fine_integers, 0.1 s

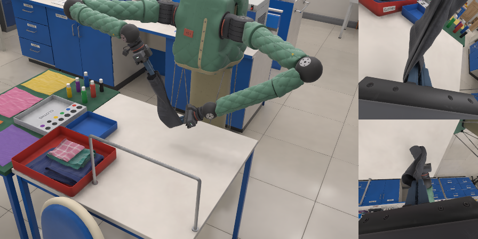R 645 19 390, -14 48 -86, -96 -29 0, 3. L 593 124 106, 25 -83 -50, -90 -39 20, 4. Base. Camera 2056 918 1242, -74 -39 -56, -49 87 4
64505,1866,38987,-22191,16499,5974,327,59292,12356,10625,19484,-11215,9423,376,0,0,0

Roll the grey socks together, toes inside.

64517,1792,38846,-22282,16421,6002,0,59331,12361,10615,19742,-10570,9141,0,1,-1,0
